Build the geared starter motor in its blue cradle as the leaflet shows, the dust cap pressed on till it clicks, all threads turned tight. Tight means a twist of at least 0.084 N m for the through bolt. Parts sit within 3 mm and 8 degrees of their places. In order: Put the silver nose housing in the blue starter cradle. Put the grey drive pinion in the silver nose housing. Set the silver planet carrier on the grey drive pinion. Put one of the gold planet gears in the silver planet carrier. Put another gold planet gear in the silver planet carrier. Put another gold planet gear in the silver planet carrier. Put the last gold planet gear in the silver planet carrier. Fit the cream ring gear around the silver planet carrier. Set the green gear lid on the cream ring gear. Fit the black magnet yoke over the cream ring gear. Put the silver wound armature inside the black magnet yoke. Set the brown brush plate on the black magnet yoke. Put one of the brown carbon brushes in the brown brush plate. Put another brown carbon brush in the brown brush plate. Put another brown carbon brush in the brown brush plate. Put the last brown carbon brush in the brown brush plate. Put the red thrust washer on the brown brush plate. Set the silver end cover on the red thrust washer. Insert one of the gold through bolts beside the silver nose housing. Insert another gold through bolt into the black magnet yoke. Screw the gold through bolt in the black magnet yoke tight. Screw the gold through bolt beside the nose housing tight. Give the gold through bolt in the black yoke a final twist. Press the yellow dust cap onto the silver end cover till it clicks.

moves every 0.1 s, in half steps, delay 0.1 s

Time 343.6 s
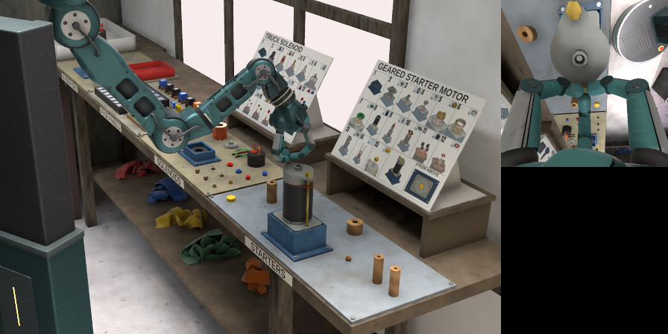C523 R524685682501600501403500523005t500490634i511506637m491505634e452658663

R500512500499622503500
R500512500498622501500t500497504m497502504
R502506499t500497505
R502494499496474502500t500496505m497502505
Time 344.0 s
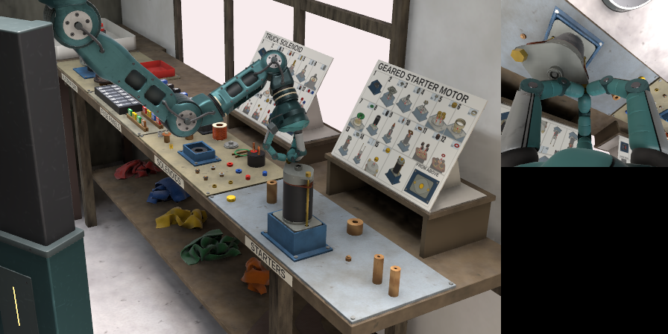C523 R524685682501600501452499588005t500490634i511506637m491505634e459651670

R502490499498406501500t500496505
R499496498500384500500m498501503
R496500497500384500500t500500499m500500499
R499500498500384500500t500502498m501499498
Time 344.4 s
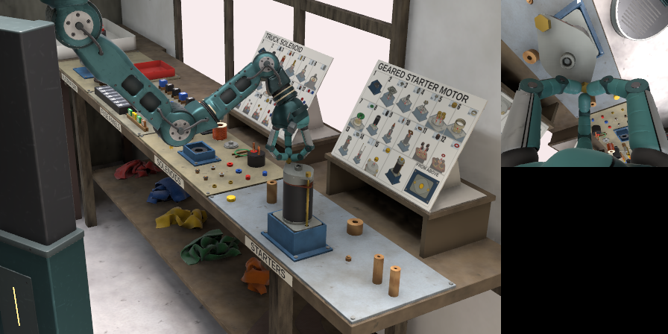C523 R524684682499600501408499539010t500486639i511506637m488507639e455655666

R500506500499408498500t500502498
R500516500499456498500
R500518500500516500500t500500499m501500499
R499516498501574502500t500500499
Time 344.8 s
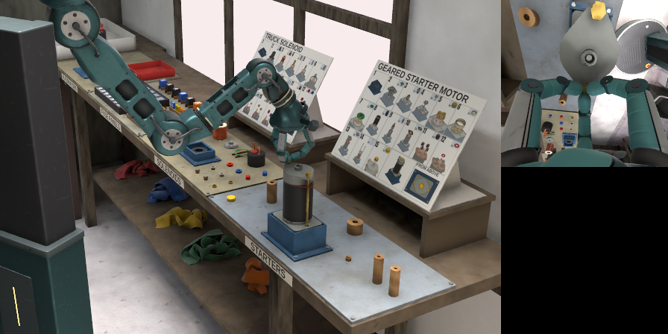C523 R524685682501600500401501490007t500488637i511506637m491505635e451659661

R499512498501610502500m499501503
R500512500499620503500
R502512499499622503500m498501504
R502512499498622501500t500501500m497502505
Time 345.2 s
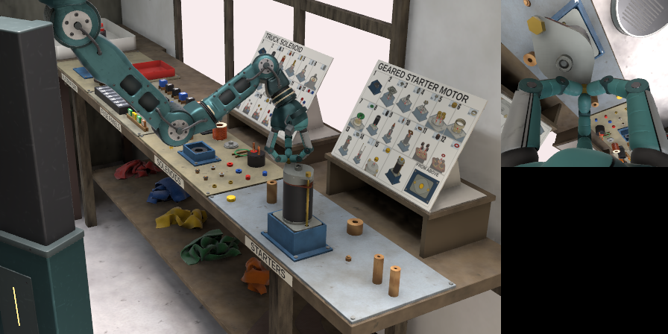C523 R524686682500600501422499562007t500488636i511506636m491505634e454655667

R501504497i499499500
R501492497496474502500m496502506
R502490499498406501500t500501500
R499494498498386501500m497502504
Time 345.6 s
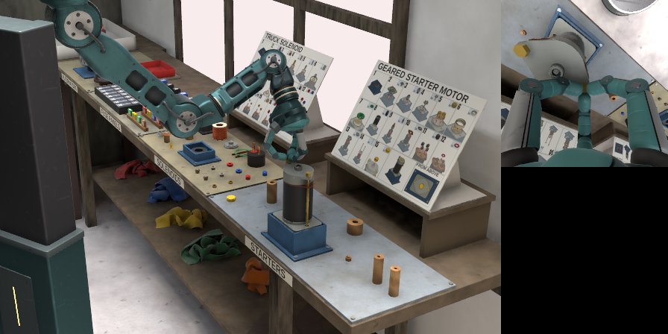C523 R524685682500600501434499575008t500488636i511507638m490506637e458651670

R498500496499382498500
R499502498500382500500
R500502500500408500500m499501500
R500502500499456498500m500500499
